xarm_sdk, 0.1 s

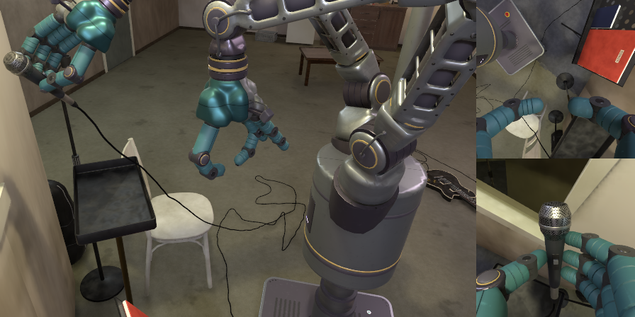R 895 309 1481, 60 42 -68, 77 -54 34, 25, tips 0 -29 231, 37 26 234, 0 24 234, -37 22 234. L 402 357 1315, -4 1 -100, 55 83 -2, 40, tips 0 35 208, 37 -164 207, 0 -33 210, -37 -164 206. Camera 252 1095 1794, 15 -85 -51, -98 -20 4
right.set_servo_cartesian([894.8, 308.9, 1481.2, 153.2, -40.8, 72.9])
right.set_gripper_position(106)
right.move_thumb(0.0, -29.3, 231.1)
right.move_index(36.8, 26.0, 234.3)
right.move_middle(0.0, 24.2, 234.1)
right.move_ring(-36.8, 21.6, 234.2)
left.set_servo_cartesian([402.2, 357.4, 1314.6, -179.0, -2.1, 146.6])
left.set_gripper_position(168)
left.move_thumb(0.0, 35.2, 208.1)
left.move_index(36.8, -164.0, 206.9)
left.move_middle(0.0, -32.8, 210.4)
left.move_ring(-36.8, -164.3, 206.5)

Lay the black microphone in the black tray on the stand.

right.set_servo_cartesian([893.7, 332.6, 1459.6, 150.2, -37.9, 75.1])
right.set_gripper_position(42)
right.move_thumb(0.0, -7.7, 223.0)
right.move_index(36.9, 13.7, 230.1)
right.move_middle(0.0, 10.3, 228.5)
right.move_ring(-36.9, 11.5, 230.8)
left.set_servo_cartesian([401.9, 357.4, 1314.6, -179.0, -2.1, 146.6])
left.move_thumb(0.0, 35.1, 208.2)
left.move_index(36.9, -163.7, 207.2)
left.move_middle(0.0, -33.1, 210.3)
left.move_ring(-36.9, -164.5, 206.5)
